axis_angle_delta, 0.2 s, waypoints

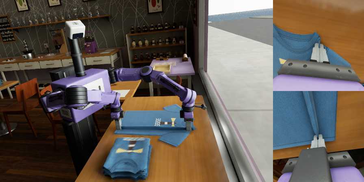R 273 35 815, 0 0 -100, 40 -92 0, 5. L 670 209 815, 1 0 -100, 40 -91 0, 4. Base. Camera 1024 -699 1444, -58 74 -35, 81 58 -11

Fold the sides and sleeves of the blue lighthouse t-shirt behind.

right position: 0.0 0.1 0.1; rotation: -0.20 0.97 -0.16 0.2; gripper: 0.0
left position: 0.0 0.1 0.2; rotation: -0.83 0.53 0.17 0.2; gripper: 0.0
base: 0.0 0.0 0.0
